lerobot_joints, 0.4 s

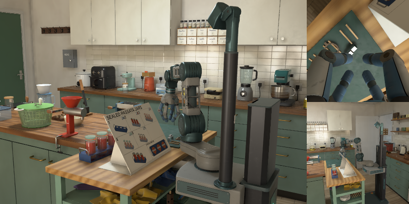R joints 31 15 0 106 -7 70 -45, 455 -311 155, 7 -2 -100, 99 11 7, 36, tips 0 -28 158, 27 0 157, 0 27 157, -27 0 157. Torso joints 579. Base. Camera -425 1340 578, 51 -85 -17, -86 -51 1
{"j1.pos": 30.8, "j2.pos": 14.5, "j3.pos": 0.2, "j4.pos": 106.3, "j5.pos": -6.9, "j6.pos": 69.6, "j7.pos": -45.2, "grip.pos": 22, "thumb_x.pos": 0.0, "thumb_y.pos": -27.7, "thumb_z.pos": 157.9, "index_x.pos": 27.2, "index_y.pos": 0.0, "index_z.pos": 157.3, "middle_x.pos": 0.0, "middle_y.pos": 27.4, "middle_z.pos": 157.1, "ring_x.pos": -27.2, "ring_y.pos": 0.0, "ring_z.pos": 157.4, "t1.pos": 578.8, "forward.pos": 0.0, "left.pos": 0.0, "turn_left.pos": 0.0}

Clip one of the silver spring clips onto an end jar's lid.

{"j1.pos": 31.5, "j2.pos": 13.1, "j3.pos": 12.0, "j4.pos": 104.9, "j5.pos": 0.2, "j6.pos": 62.9, "j7.pos": -49.9, "grip.pos": 23, "thumb_x.pos": 0.0, "thumb_y.pos": -27.7, "thumb_z.pos": 157.9, "index_x.pos": 27.2, "index_y.pos": 0.0, "index_z.pos": 157.1, "middle_x.pos": 0.0, "middle_y.pos": 27.0, "middle_z.pos": 157.3, "ring_x.pos": -27.2, "ring_y.pos": 0.0, "ring_z.pos": 157.4, "t1.pos": 578.8, "forward.pos": 0.0, "left.pos": 0.0, "turn_left.pos": 0.0}
